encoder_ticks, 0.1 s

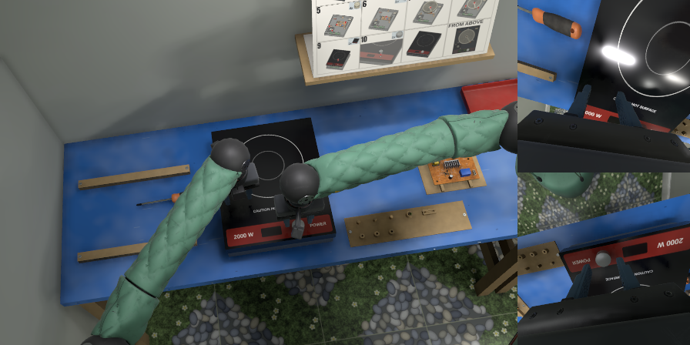R joints 73 17 -92 108 -108 89 -81, 608 139 130, 1 0 -100, 12 99 0, 46. L joints 46 48 -52 110 63 -100 50, 715 268 125, 0 0 -100, 0 -100 0, 46. Torso joints 768. Base. Camera 105 317 1415, 46 -8 -89, -26 -96 -5
2884,2239,1003,3280,818,3056,1123,46,2566,2590,1452,3299,2769,906,2617,46,768,0,0,2048

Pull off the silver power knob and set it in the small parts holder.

2876,2240,995,3273,808,3047,1119,46,2558,2587,1447,3291,2758,918,2614,46,768,0,0,2048
